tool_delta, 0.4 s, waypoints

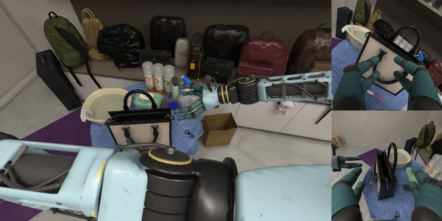R 31 454 396, -91 37 17, 18 0 98, 104, tips 19 -60 131, 19 60 131, -19 60 131, -19 -60 131. L -180 555 272, -10 22 97, 83 -52 20, 30, tips 19 23 131, 19 -23 131, -19 -23 131, -19 23 131. Camera 1265, -5 78 62, 100 6 0

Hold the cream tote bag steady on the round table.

R492500503500500500499t500500500i500500500m500500500r500500500 L492496502t500500500i500500500m500500500r500500500
